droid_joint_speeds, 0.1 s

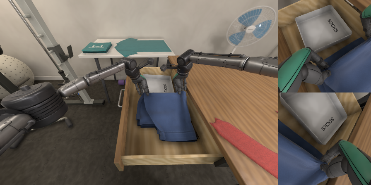R joints 114 32 -115 69 88 -71 34, 636 -239 812, -41 -20 -89, 91 -5 -41, 0, tips 13 38 123, 21 50 126, 5 52 127, -12 47 122, -27 49 110. L joints 91 13 -79 59 84 -66 44, 626 -46 808, -43 -34 -84, -90 17 40, 0, tips 19 -38 124, 22 -53 127, 6 -52 125, -12 -45 119, -28 -49 109. Torso joints 162. Base. Head 0 29. Camera 193 0 1209, 74 0 -67, 0 -100 0

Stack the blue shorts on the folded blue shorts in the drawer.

[-0.13, -0.03, 0.00, -0.09, -0.09, 0.19, -0.01, 1.00, 0.000, 0.000, 0.000, 0.000, 0.000, 0.000, 0.000, 0.000, 0.000, 0.000, 0.000, 0.000, 0.000, 0.000, 0.000, -0.09, -0.10, -0.01, -0.19, -0.08, 0.15, -0.07, 1.00, 0.000, 0.000, 0.000, 0.000, 0.000, 0.000, 0.000, 0.000, 0.000, 0.000, 0.000, 0.000, 0.000, 0.000, 0.000, 0.000, 0.000, 0.000, 0.00, 0.00, 0.00]
